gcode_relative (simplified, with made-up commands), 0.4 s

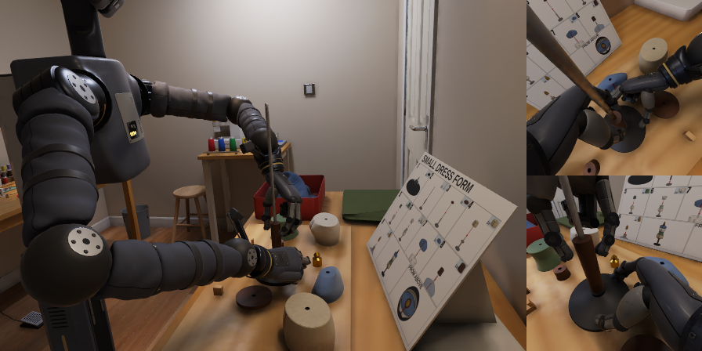R 444 -107 834, -5 67 -74, 98 18 9, 71, tips 20 3 124, 24 88 125, 8 89 125, -10 40 65, -21 39 58. L 440 -76 930, -35 -19 -92, -80 57 19, 29, tips 15 -25 124, 24 -69 125, 6 -70 126, -10 -40 66, -21 -39 60. Base. Camera 394 -878 1270, 3 97 -25, 100 -5 -8

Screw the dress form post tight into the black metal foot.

T1 G91 G1 X0.0 Y0.0 Z0.0 A0.0 B0.0 C0.0 S68.0
T2 G91 G1 X-1.3 Y1.2 Z-0.4 A-0.1 B0.0 C39.6 S29.5
